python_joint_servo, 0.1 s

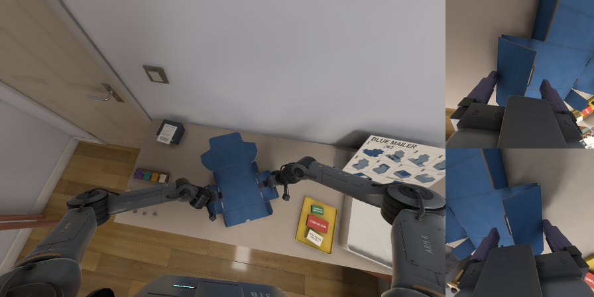R joints 58 41 -111 81 -40 -3 108, 379 -228 941, -8 24 -97, 31 -91 -26, 94. L joints 29 33 -86 96 -38 -43 140, 280 57 940, 8 -24 -97, 31 -91 26, 94. Torso joints 734. Base. Head 5 69. Camera 216 5 1841, 36 3 -93, 9 -100 0
right.servo_j([1.006, 0.713, -1.931, 1.412, -0.694, -0.060, 1.877])
right.gripper.move(0.094)
left.servo_j([0.511, 0.570, -1.494, 1.671, -0.658, -0.742, 2.442])
left.gripper.move(0.094)
torso.move(0.734)
base.move(0.000, 0.000, 0.000)
head.move(0.089, 1.199)

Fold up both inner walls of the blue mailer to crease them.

right.servo_j([1.017, 0.730, -1.917, 1.466, -0.711, -0.069, 1.896])
left.servo_j([0.517, 0.562, -1.473, 1.699, -0.687, -0.755, 2.467])
head.move(0.092, 1.199)
